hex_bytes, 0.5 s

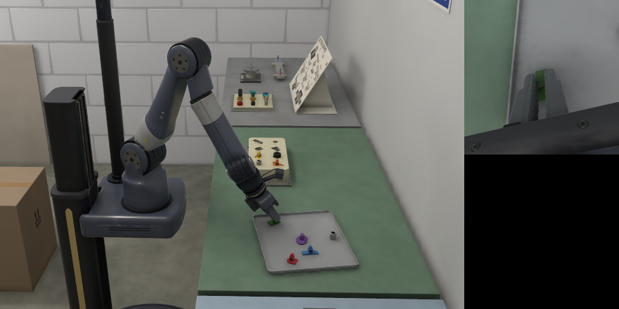R 127 900 1465, 47 85 24, 44 1 -90, 11. Base. Camera 930, 0 43 90, 100 0 0

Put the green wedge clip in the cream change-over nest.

9EE73963565A8AD8E5FFF800800800
